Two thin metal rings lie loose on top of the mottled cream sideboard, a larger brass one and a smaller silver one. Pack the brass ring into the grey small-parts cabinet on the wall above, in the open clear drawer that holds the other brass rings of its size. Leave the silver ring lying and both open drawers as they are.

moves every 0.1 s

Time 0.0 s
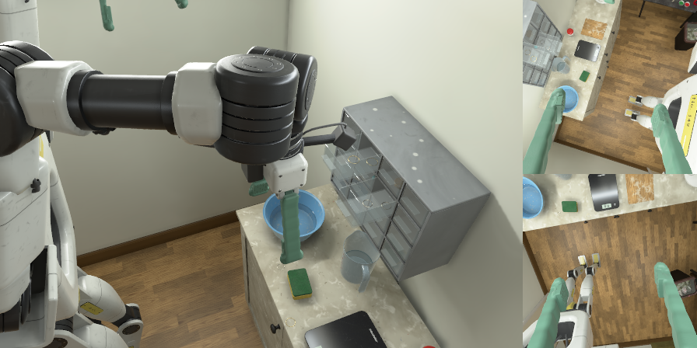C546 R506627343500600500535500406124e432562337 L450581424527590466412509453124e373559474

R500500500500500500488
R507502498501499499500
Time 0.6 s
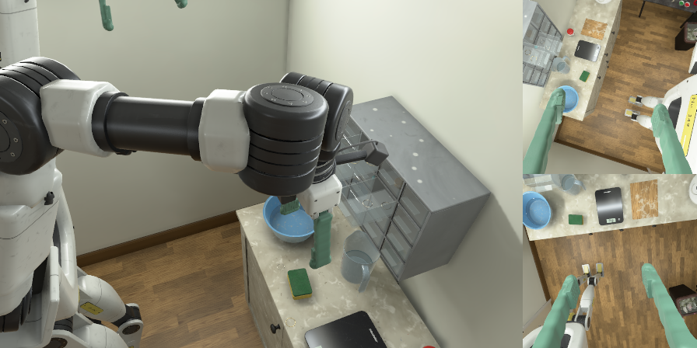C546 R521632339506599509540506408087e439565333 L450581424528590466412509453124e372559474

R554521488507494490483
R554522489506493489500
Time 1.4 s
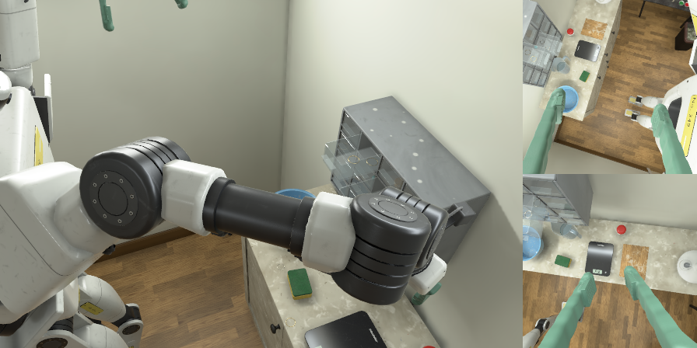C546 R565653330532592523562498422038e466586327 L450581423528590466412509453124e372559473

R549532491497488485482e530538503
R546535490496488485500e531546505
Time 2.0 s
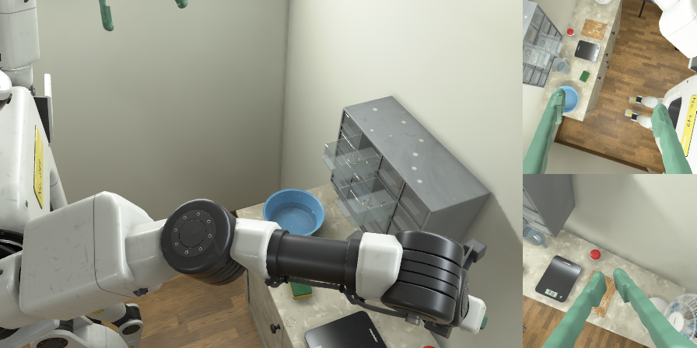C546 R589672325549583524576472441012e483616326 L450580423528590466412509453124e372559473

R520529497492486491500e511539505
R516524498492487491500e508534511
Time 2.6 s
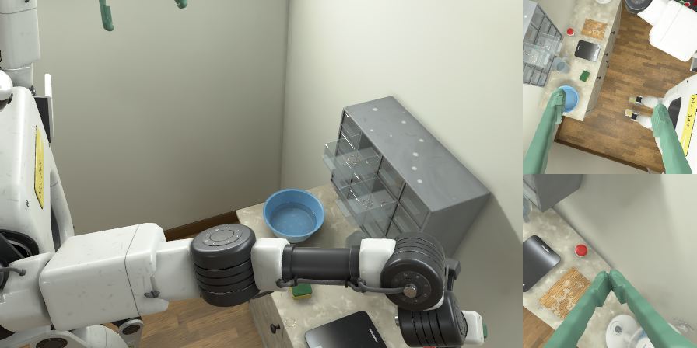C546 R596688323554580525584452474000e488638331 L450581424527590466412509453124e372559474

R495516502493489498500e501540511
R492514503493489498500e500543508
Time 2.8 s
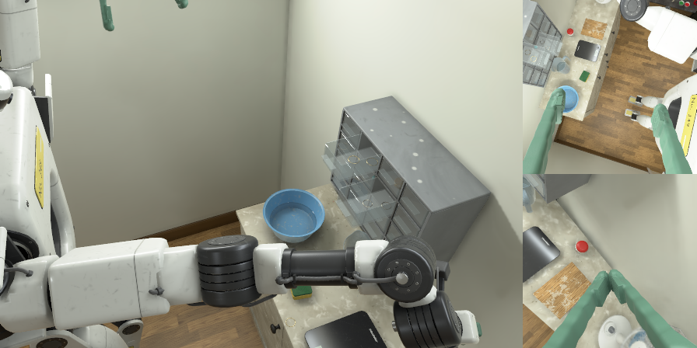C546 R595691324553581525585449483000e488646334 L450581424527590466412509453124e373559474

R488514503493489498500e498547504
R486513504494489498500e496547499
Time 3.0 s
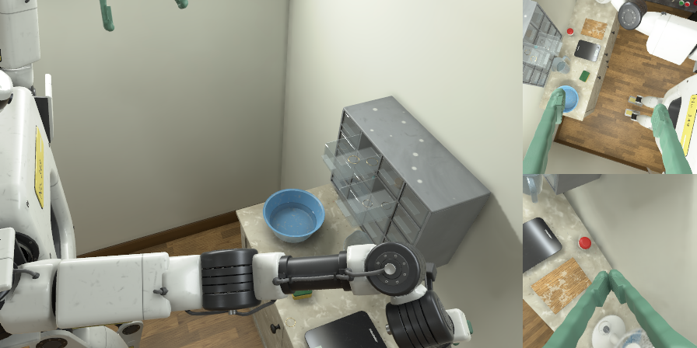C546 R592694325552582525585448493000e488656335 L450581424527590466412509453124e373559474

R482513505494489499500e494547492
R477514506494490500500e493548484
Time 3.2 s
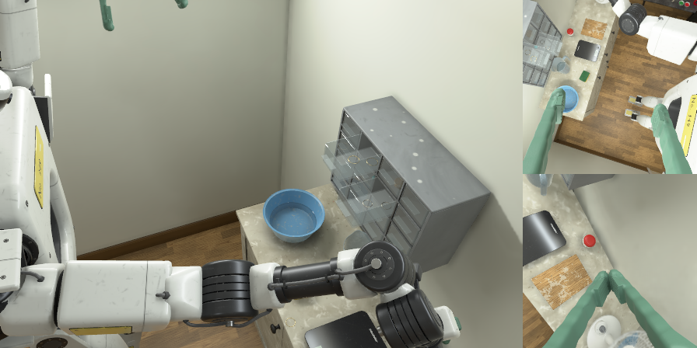C546 R588697327551583525585447503000e487666334 L450581424527590466412509453124e372559474

R475514507494490501500e491548477
R473514507494491501500e488546470
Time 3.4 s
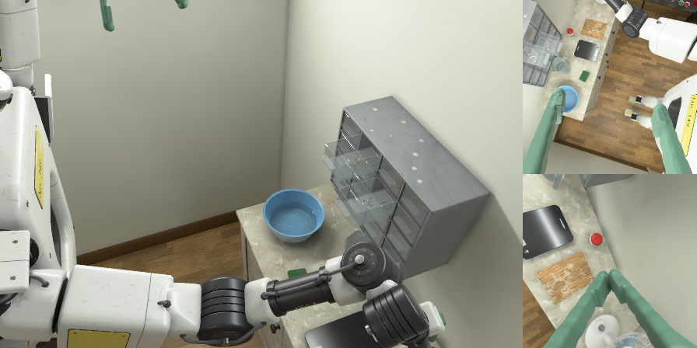C546 R582700329548584524585448511000e485676329 L450581424527590466412509453124e373559474

R468513508495493501500e484545466
R464514511496495501500e479548471
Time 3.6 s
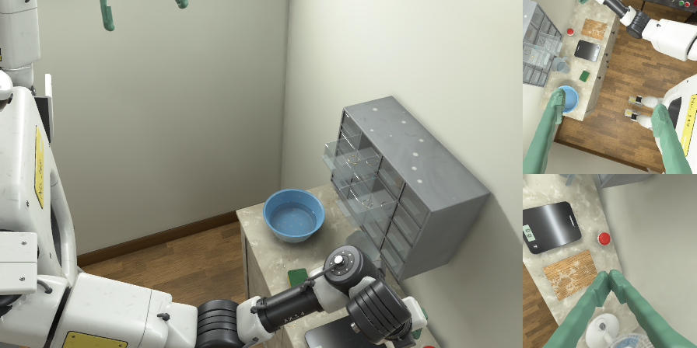C546 R575703331547586522584449518000e482686322 L450581424527590466412509453124e372559474

R461514512496497502500e474551482
R460514512496499502500e470551493
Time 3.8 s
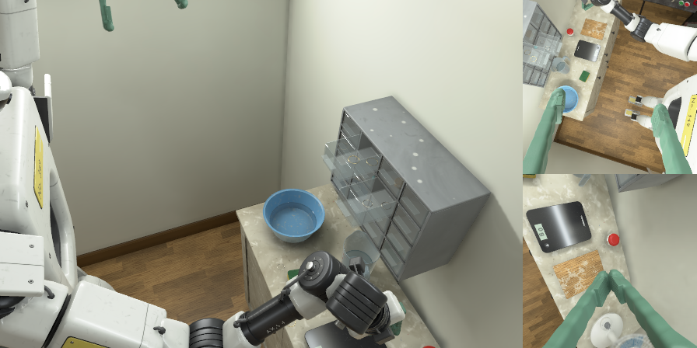C546 R569705333546587520585451520000e476697318 L450581423527590466412509453124e373559474

R460513512497502501500e468548501
R458515514497506500500e464546504
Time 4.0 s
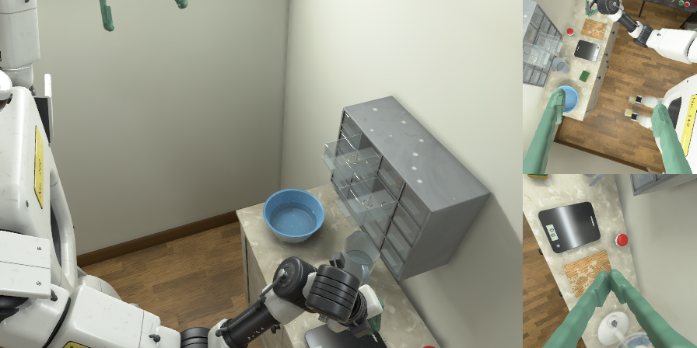C546 R558709337545588516586453521000e469707317 L450581424527590466412509453124e373559474

R454518516498509499500e462544503
R453519517499512498500e462538494
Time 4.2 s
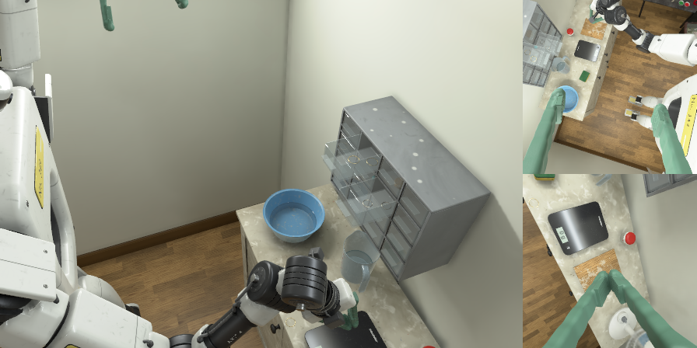C546 R547714341547588511586452516000e461717318 L450581424527590466412509453124e373559474

R454520517499514497500e466529480
R456521518501515496500e471519469
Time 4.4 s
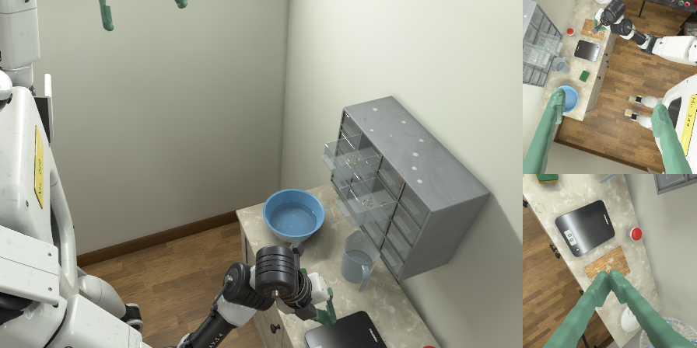C546 R537718346550587505586450507000e454723314 L450581424527590466412509453124e373559474

R457525519503516496500e476512463
R461526519504516495500e480507463
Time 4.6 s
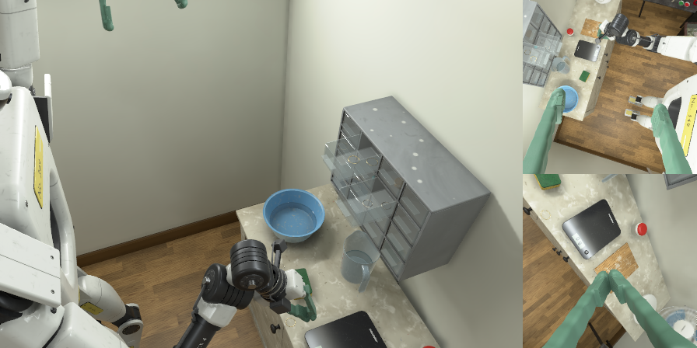C546 R528724350553585500585447497000e448726305 L450581423527590466412509453124e373559474

R465526519505515494500e485502465
R469527518508514494500e488498468
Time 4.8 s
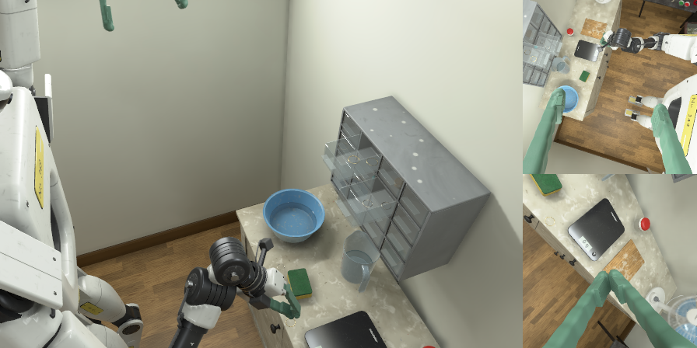C546 R520730354557582497581443486000e445726297 L450581423527590466412509453124e373559474

R472529518510513494500e490496471
R475532518511512494500e491494473
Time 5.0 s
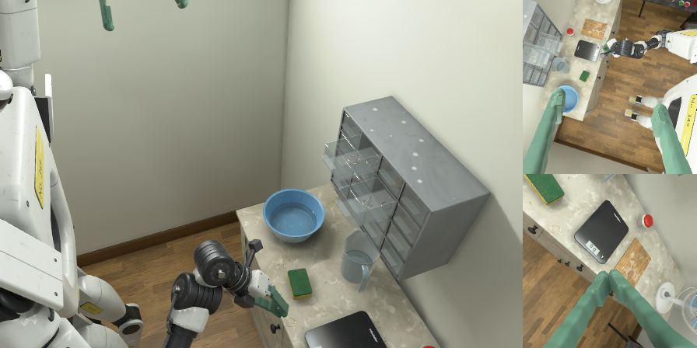C546 R514737358560580496577441475000e443725290 L450581424527590466412509453124e373559474

R480537519514511493500
R485542519517509493500
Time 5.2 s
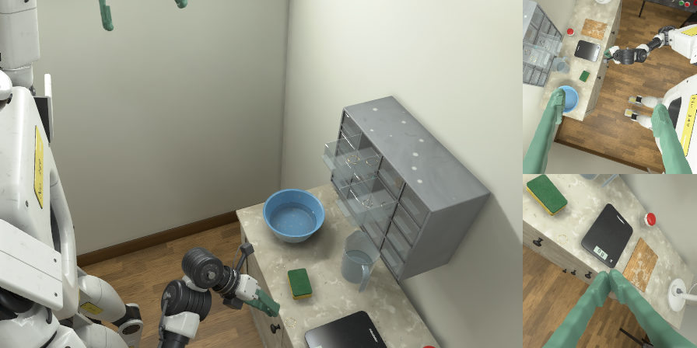C546 R509745362564577499571440463000e442723284 L450581423527590466412509453124e372559474

R491548518519505495500
R498547518519502496500
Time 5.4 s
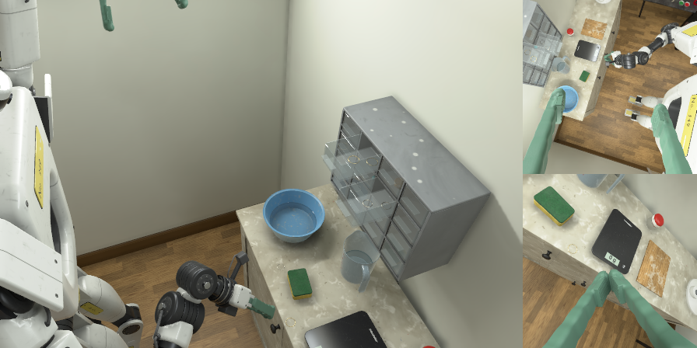C546 R507756365566575507568444453000e440721279 L450581423527590466412509453124e373559474

R502538515517500498500
R505526510513499499500
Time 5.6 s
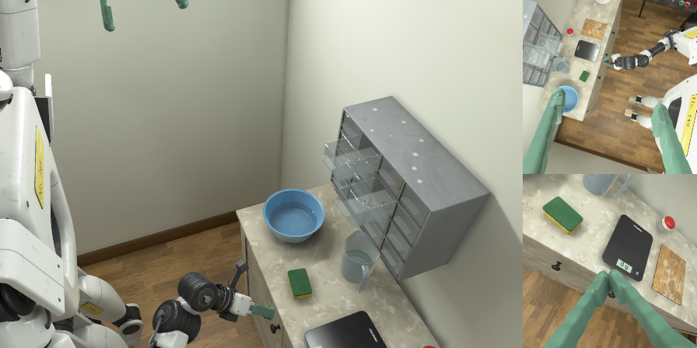C546 R508764369566573515568449448000e431727279 L451581423527590466412509453124e373559474

R503515503507500499500
hold
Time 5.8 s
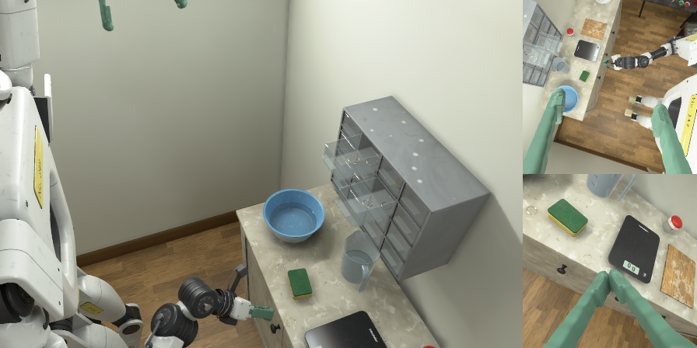C546 R508766369567572518568450446000e420733283 L450581424528590466412509453124e373559474

hold
hold
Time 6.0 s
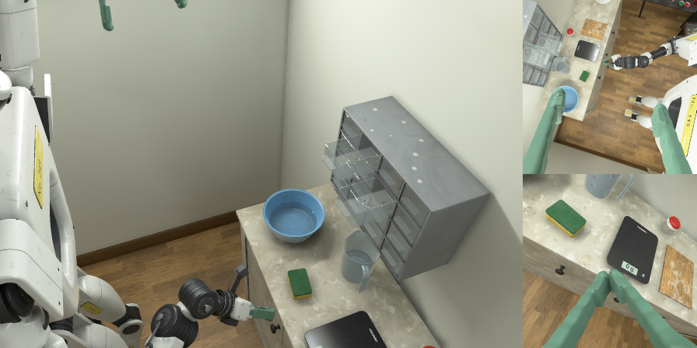C546 R508766369567572518568450446000e421732282 L450581423527590466412509453124e372559474

hold
hold
